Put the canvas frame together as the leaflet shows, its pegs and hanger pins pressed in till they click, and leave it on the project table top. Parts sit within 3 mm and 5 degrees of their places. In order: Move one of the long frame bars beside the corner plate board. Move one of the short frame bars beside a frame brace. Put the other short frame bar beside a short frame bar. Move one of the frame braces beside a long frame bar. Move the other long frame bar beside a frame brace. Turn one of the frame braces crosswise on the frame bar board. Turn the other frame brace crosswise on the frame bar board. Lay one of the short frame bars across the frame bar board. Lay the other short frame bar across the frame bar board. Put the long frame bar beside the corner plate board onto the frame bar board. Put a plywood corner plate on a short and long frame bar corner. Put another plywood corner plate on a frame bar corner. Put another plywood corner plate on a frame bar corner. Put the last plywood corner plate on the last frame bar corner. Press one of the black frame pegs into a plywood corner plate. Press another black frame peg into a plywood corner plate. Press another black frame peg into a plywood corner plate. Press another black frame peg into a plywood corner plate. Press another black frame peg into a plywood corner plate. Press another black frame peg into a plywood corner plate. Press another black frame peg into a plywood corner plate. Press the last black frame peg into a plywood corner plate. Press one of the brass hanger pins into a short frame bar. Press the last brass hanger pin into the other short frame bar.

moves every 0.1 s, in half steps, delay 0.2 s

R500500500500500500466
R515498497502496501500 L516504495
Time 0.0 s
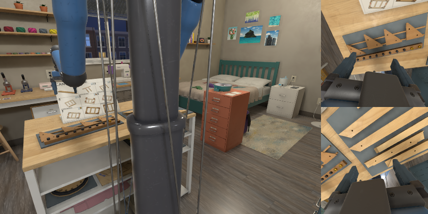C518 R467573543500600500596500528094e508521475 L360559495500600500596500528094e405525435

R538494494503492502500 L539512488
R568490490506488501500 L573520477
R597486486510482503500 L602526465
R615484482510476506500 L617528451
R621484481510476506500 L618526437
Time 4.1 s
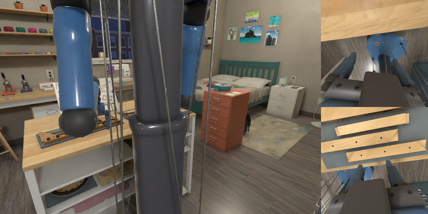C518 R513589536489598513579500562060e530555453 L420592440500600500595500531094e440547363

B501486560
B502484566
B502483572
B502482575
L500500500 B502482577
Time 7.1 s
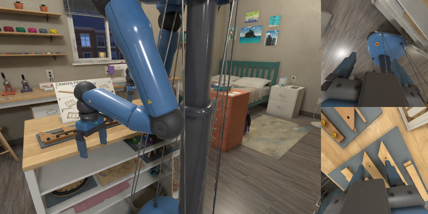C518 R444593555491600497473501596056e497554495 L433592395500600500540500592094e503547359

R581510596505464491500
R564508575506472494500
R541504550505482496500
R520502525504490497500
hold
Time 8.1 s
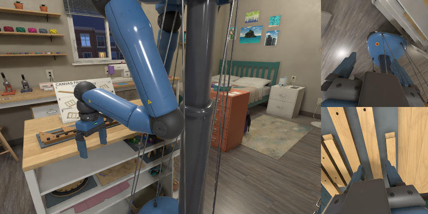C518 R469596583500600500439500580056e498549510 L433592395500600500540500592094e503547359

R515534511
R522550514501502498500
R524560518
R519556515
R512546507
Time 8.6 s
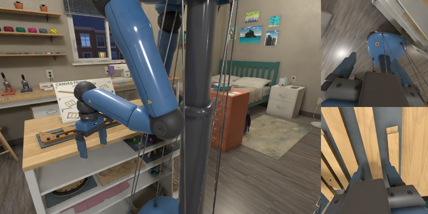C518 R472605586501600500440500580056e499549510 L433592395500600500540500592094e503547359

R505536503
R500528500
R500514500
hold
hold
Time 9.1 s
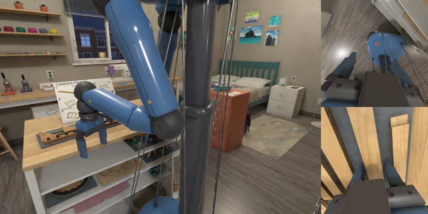C518 R475616587501600500440500580056e499549512 L433592395500600500540500592094e503547359

R501500498500500500460
R501500498500500500460
R500498500500500500460
R500498500500500500460
R500500500500500500490
R500500500500500500490
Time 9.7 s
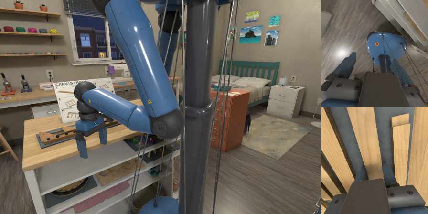C518 R475616587501600500440500580039e499549512 L433592395500600500540500592094e503547359

R500500500500500500490
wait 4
R500474500
R497448496
R491436483
R479438463
R460458432
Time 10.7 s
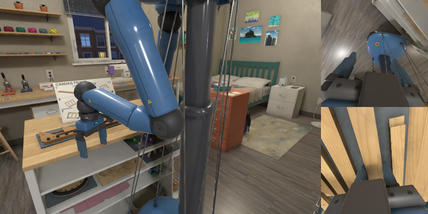C518 R475610587501600500440500580039e500549511 L433592396500600500540500592094e503547359

R446486403
R438500390
R435502386
R435504386
R434504385
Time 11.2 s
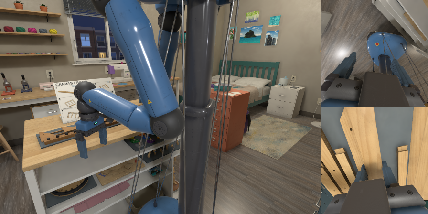C518 R465601570501600501440500580039e500554497 L433592395500600500540500592094e503547359

R435504383
R435504383497502501500
R435504383
R434502385
R434502385
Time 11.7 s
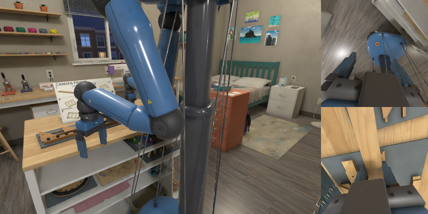C518 R445602535501600500441500581039e503556483 L433592395500600500540500592094e503547359

R435504383
R435504383
R433502382
R432502384500500500500
R434506385
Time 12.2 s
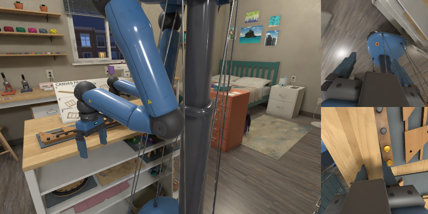C518 R427603504501600500441500581039e501556479 L433592395500600500540500592094e503547359

R440518395
R449532412
R469548448
R489558482
R499548497
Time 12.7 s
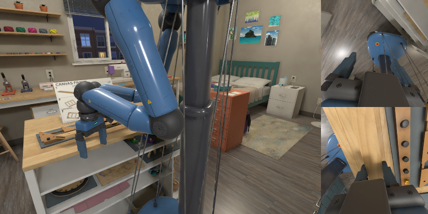C518 R410607475502600501441500581039e489554476 L433592395500600500540500592094e503547359

R500530500499500502512
R500514500
hold
hold
hold
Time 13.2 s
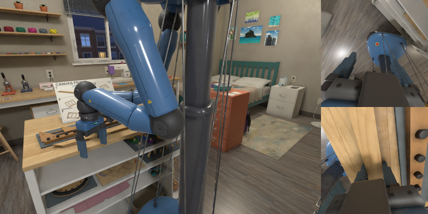C518 R408618473501600500441500581039e488553475 L433592395500600500540500592094e503547359

hold
hold
hold
R500480500
R500460500
R500444500
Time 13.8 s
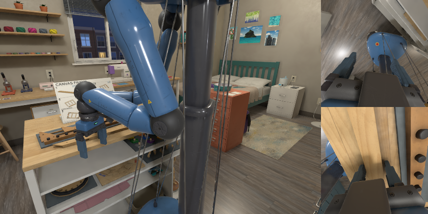C518 R409618473501600500441500581051e488554475 L433592395500600500540500592094e503547359

R500438500
R500446500
R500460500
R500478500
hold
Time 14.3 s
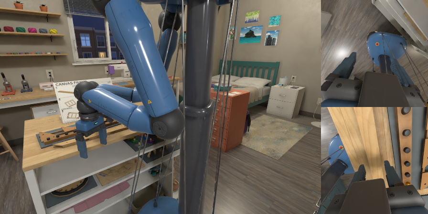C518 R409604473500600500441500581051e488554475 L433592395500600500540500592094e503547359

hold
hold
B498498500
B496494500
B493490500
B490485500
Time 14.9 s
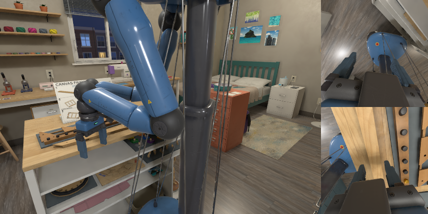C518 R409601473501600500441500581051e488553476 L434592395500600500540500592094e504547359

B486481500
B484477500
B482474500
B479471499
B477468499
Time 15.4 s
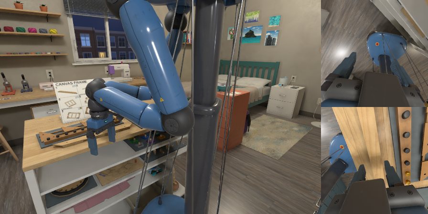C518 R416601478501600500441500581051e497553481 L441593400500600500540500592094e513547365

B475465500
B474462500
B472460500
B471459500
B470458500
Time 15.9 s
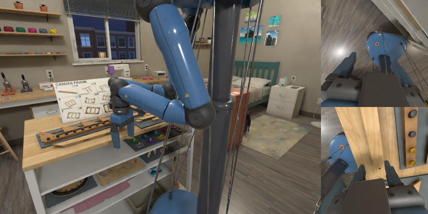C518 R437601490501600500441500581051e516553493 L462593413500600500540500592094e532547377

B469456499
B469455499
B469456499
B469456500
B469457500
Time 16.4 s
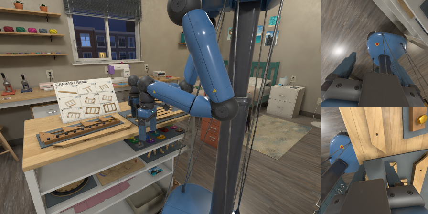C518 R463601506501600500441500581051e541553508 L487592428500600500541500591094e557547392

B470458500
B472460499
B473461499
B474463500
B476466500
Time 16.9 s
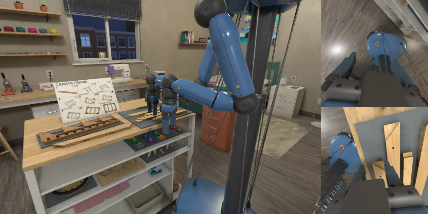C518 R488601521501600500441500581051e566553523 L512592443500600500541500591094e582547407

B478469500
B481473500
B483476500
B486480499
B488483500
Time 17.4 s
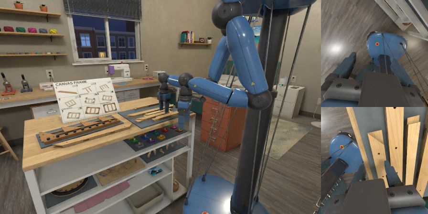C518 R506601532501600500442500581051e586553534 L530592454500600500541500591094e601547418

B491487500
B494492500
B497496500
B499498502
B498496506
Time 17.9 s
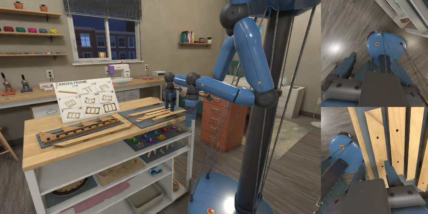C518 R516601538500600500442500581051e595553540 L541592460500600500541500591094e610547423

B496493512
B494488519
B492484525
B490480531
B489477536
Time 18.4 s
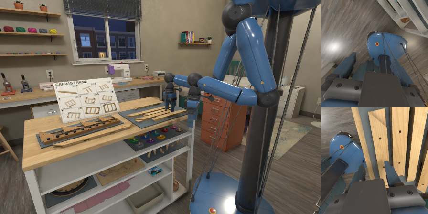C518 R516601536501600500439500579051e595553541 L543593459500600500538500593094e615547425

B488474542
B486471547
B485467552
B484464556
B483462560
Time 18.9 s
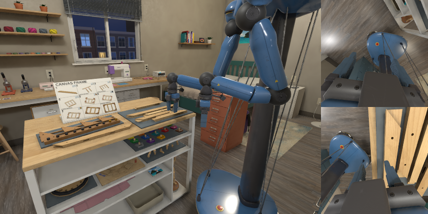C518 R521601531501600500428500569051e598553548 L559593459500600500523500597094e634547436

B481459564
B481457568
B480455571
B480454574
B479452576
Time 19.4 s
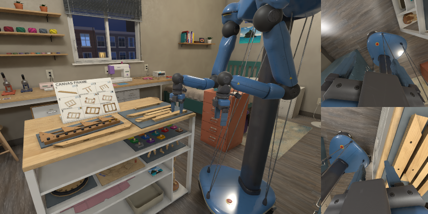C518 R529601524501600501413500550051e600553559 L583592464500600500500500600094e662547459

B479451577
B479450578
B479450579
B478449580
B478450579
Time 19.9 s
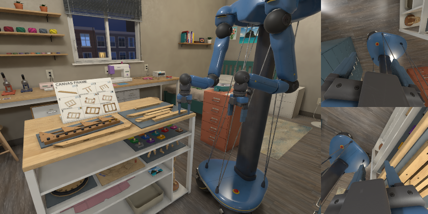C518 R541601519500600501403500523051e599553572 L610592476500600500471500596094e687547495

B478451578
B479451577
B479452575
B480454572
B481456570
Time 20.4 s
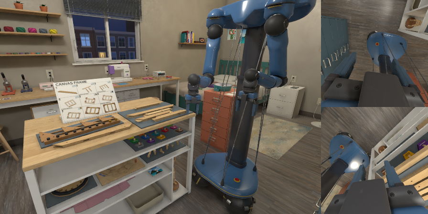C518 R554601517500600501400500492051e593553585 L633592498500600500443500582094e700547538

B481458567
B482460564
B483462560
B484465555
B485469550
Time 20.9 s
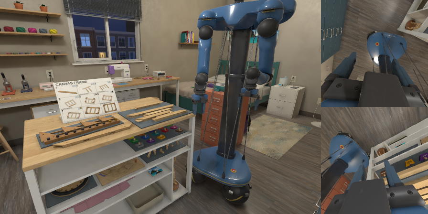C518 R565601519500600501406500466051e585553595 L647592521500600500423500564094e701547578

B487472546
B488475541
B489478535
B491482529
B493486523
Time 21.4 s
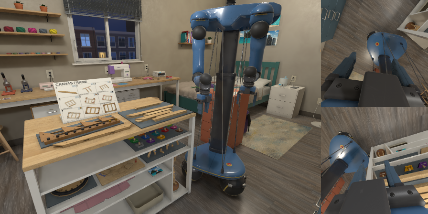C518 R573601522500600501414500449051e578553600 L653592539500600500413500549094e695547605

B495489517
B496493511
B498497505
R501500498
hold
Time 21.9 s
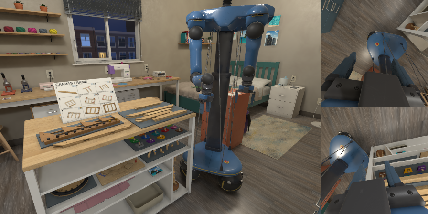C518 R576601524500600501418500442051e575553602 L654592548500600500409500541094e691547617

hold
hold
hold
R476498505500512500491
R448496507500526500500
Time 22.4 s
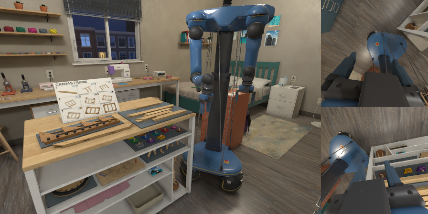C518 R576601523500600501419500442051e575553602 L654592547500600500409500541094e691547617

R417494513500540500500
R393494516500550500500
R379494519500556500500
R375492519499560502500
R376492517499562502500
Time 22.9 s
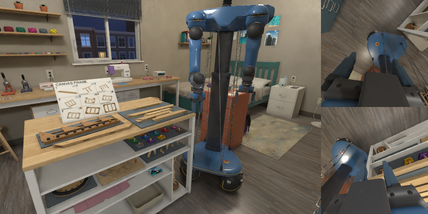C518 R559600526501600501405501467042e571554604 L654592547500600500409500541094e691547617

R376492517502560501500
R376494517502560501500
R374492516501560503500
R373492518499560502500
R375492519499560502500
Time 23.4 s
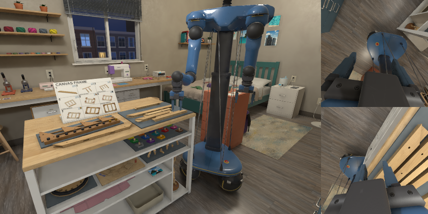C518 R525598532501600500403501524042e561552601 L654592548500600500409500541094e691547617

R378492517501558503500
R388492515501554503500
R415494512499542502500
R443496507499528502500
R473496503
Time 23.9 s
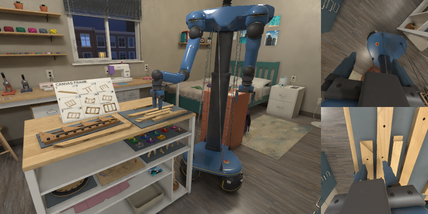C518 R491597537501600500431500572042e545546595 L654592548500600500409500541094e691547617

R492496502502504501500
hold
R501500498
hold
R502502501
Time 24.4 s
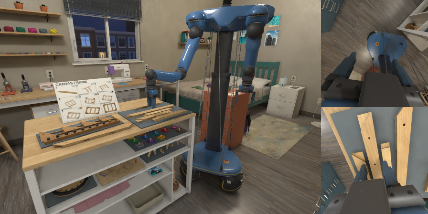C518 R484596538500600500441500581042e541544594 L654592548500600500409500541094e691547617

R509518505
R516534509
R521546512
R523550513497498501500
R520546513
